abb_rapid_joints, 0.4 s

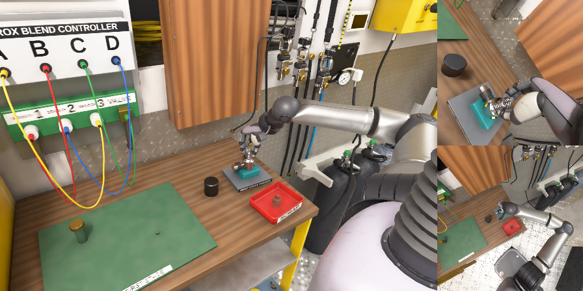R joints 152 90 30 119 -112 -62 41, 466 -324 104, 0 0 -100, 99 -12 0, 17, tips 12 23 104, 21 52 106, 5 52 105, -8 36 48. Torso joints 778. Base. Camera 96 239 553, 56 -63 -54, -74 -67 3
MoveAbsJ [151.5,89.6,30.3,118.7,-112.3,-62.3,41.2], vmax, fine, tool0;
g_MoveTo 16.8;
Set_thumb [11.8,22.6,104.4];
Set_index [21.1,51.6,106.2];
Set_middle [5.3,52.4,105.0];
Set_ring [-8.2,35.5,48.1];
Set_torso [778.0];
Set_base [0.0,0.0,0.0];

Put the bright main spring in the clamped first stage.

MoveAbsJ [151.5,89.7,30.3,118.7,-112.4,-62.4,41.1], vmax, fine, tool0;
g_MoveTo 22.6;
Set_thumb [12.0,18.9,104.4];
Set_index [20.9,55.3,106.3];
Set_middle [5.2,55.8,104.9];
Set_ring [-8.2,35.8,47.7];
